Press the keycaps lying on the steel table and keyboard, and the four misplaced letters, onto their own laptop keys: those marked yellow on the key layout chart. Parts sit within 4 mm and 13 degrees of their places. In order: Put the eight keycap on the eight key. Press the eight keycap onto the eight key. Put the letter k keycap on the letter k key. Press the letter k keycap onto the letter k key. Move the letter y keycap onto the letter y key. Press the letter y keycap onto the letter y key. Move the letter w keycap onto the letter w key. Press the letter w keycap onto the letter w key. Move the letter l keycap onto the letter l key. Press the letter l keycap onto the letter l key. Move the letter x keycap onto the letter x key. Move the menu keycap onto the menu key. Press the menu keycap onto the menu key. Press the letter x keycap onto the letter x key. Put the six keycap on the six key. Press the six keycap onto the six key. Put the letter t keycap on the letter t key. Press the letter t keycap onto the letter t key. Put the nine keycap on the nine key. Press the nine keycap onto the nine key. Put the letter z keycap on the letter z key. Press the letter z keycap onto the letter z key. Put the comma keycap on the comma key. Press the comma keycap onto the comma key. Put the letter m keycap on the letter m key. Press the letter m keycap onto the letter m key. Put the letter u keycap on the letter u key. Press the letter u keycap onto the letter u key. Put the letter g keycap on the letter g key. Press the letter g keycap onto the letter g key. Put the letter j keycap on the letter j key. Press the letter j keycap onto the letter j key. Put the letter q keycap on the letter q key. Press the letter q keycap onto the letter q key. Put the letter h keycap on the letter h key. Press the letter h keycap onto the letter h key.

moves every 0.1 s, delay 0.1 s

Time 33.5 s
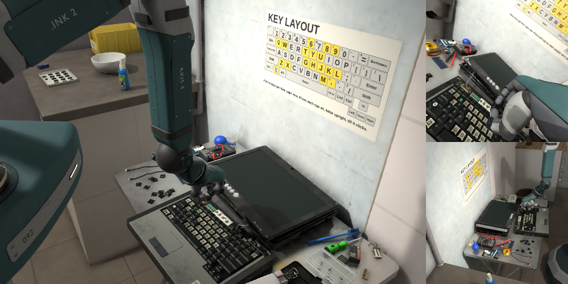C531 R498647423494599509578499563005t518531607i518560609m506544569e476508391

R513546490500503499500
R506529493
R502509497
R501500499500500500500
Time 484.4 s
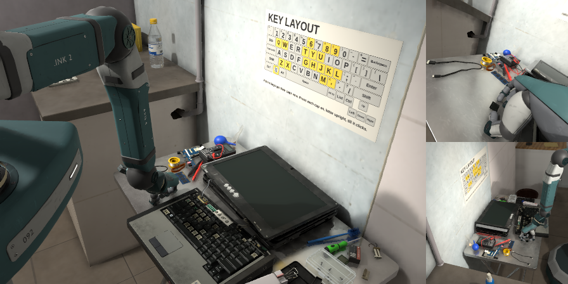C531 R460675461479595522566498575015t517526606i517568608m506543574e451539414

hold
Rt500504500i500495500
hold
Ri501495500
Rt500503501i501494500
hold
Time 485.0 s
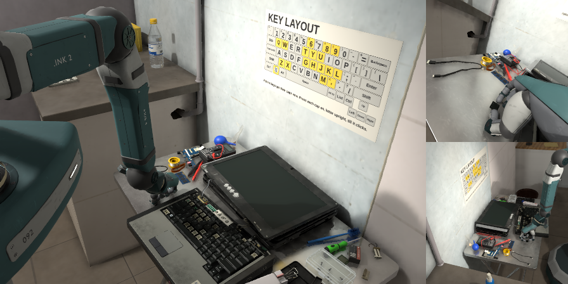C531 R460675461479595522566498575010t518529606i518564608m506543574e451539414

Rt500498501i501495500
Rt499496500i500494500
hold
Rt499500500i500499499
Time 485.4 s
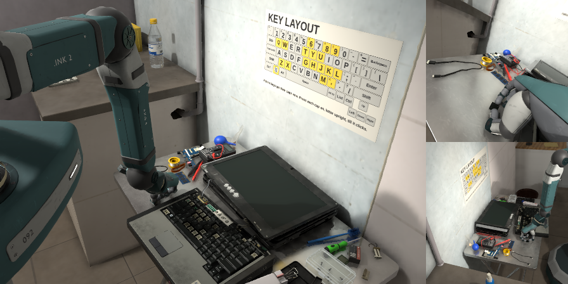C531 R461675461479595522566498575006t518529606i519558608m506543574e451539414

Rt500503500i500500499m500500499
Rm500500497
Ri500499499
Ri500498499m500500497
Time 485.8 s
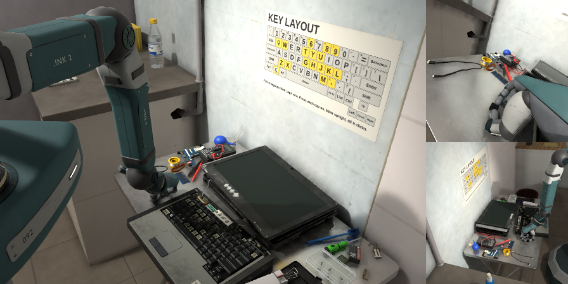C531 R460675461479595522566498575006t518529606i518558608m506544573e451539414

Rm500500497
hold
hold
R501500500
R501497500
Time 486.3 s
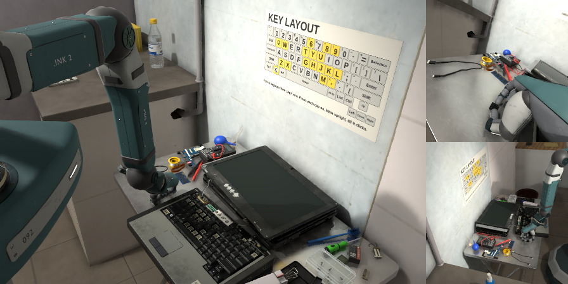C531 R460675461479595522566498575006t518530606i518558608m506544569e451539414

R500489500
R500480500
R500481499
R500490500
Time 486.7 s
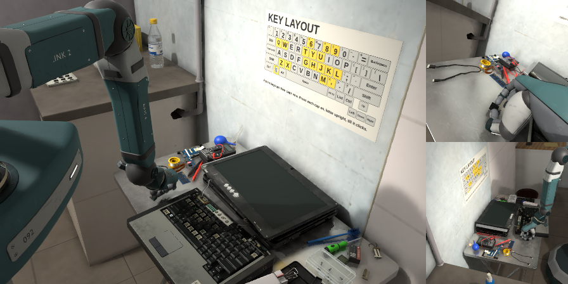C531 R461670461479595522566498575006t518530607i518558608m506544568e451535413

hold
hold
hold
R500493495501494494500
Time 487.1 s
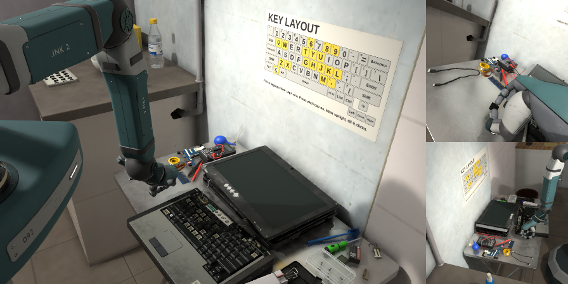C531 R461668461479595522566498575006t518530607i518558608m506544568e451532413

R499486490501489488500
R499487489502488487500
R499491490502488486500
R499495490501488486500
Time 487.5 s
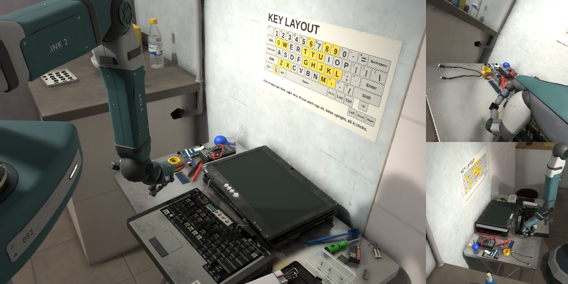C531 R461663457492597522552486584006t518530607i518558608m506544568e451529413

R498497489501488486500
R498498489502489486500
R499499489502489485500
R499500489501489485500
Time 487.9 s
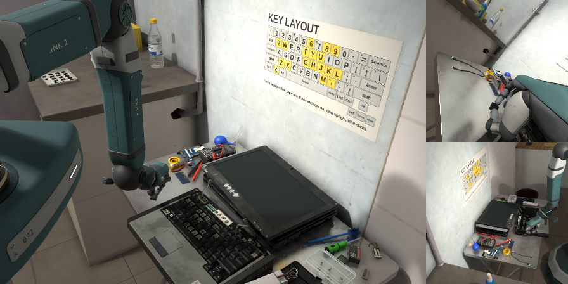C531 R461662453509597524532475591006t518530607i518558608m506544568e451529413

R499500489501490485500
R499500489501490485500
R499501489501490485500
R498501489501491484500
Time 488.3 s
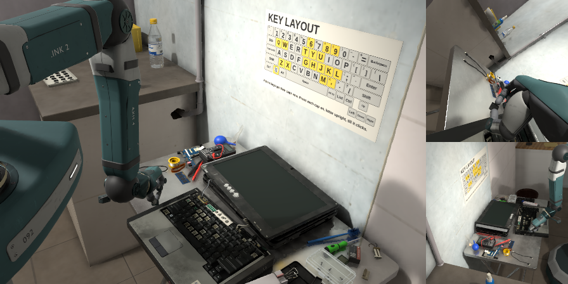C531 R461661448527592528511468594006t518530607i518558608m506544568e451532413

R499500490501491484500
R499500489501491484500
R499500489501492484500
R499500489501492484500
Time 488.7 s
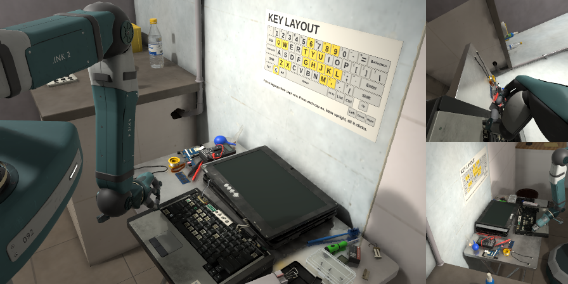C531 R462661443545583534489467594006t518530607i518558608m506544568e450537414

R499500489501492483500
R499500489501492483500t500502498
R499501489501493483500
R499501489501493483500
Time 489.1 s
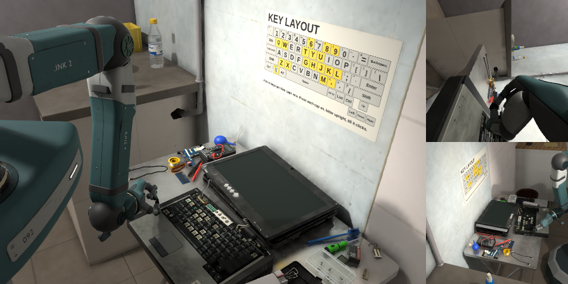C531 R462660439560569541470471591006t518530606i518558608m506544568e450543414

R499500489501494483500
R499501489501494483500
R499501489501495482500
R500501489501495482500
